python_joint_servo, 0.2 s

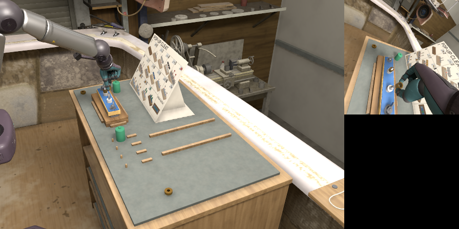R joints 20 31 33 95 22 37 -69, 559 142 155, 0 0 -100, 50 87 0, 5, tips 15 33 124, 15 62 125, 7 45 63, -10 43 56, -22 42 51. Torso joints 705. Base. Camera 266 -1140 792, 36 77 -52, 91 -42 0
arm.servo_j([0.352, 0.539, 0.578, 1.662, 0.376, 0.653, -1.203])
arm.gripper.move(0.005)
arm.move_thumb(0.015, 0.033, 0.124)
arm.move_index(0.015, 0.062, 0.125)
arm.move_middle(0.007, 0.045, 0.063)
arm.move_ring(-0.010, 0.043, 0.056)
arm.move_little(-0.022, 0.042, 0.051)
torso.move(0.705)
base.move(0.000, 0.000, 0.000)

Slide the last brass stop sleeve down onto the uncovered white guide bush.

arm.servo_j([0.359, 0.543, 0.584, 1.668, 0.383, 0.644, -1.213])
arm.gripper.move(0.000)
arm.move_thumb(0.016, 0.041, 0.122)
arm.move_index(0.016, 0.054, 0.123)
arm.move_ring(-0.010, 0.044, 0.055)
arm.move_little(-0.021, 0.041, 0.051)
